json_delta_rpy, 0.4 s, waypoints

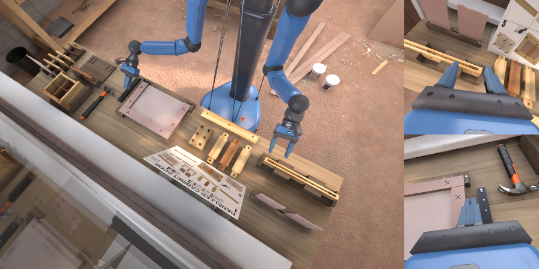R 519 -483 861, 78 0 -62, 1 -100 2, 2. L 471 420 927, 75 16 -64, 21 -98 0, 60. Base. Camera 797 289 1739, -26 -24 -93, -52 85 -7

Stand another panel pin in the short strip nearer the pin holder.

{"right": {"position": {"x": 17.8, "y": 15.5, "z": -0.5}, "rotation": {"roll": -0.1, "pitch": -0.1, "yaw": 0.1}, "grip": 0.00}, "left": {"position": {"x": -0.1, "y": -0.4, "z": 0.3}}}
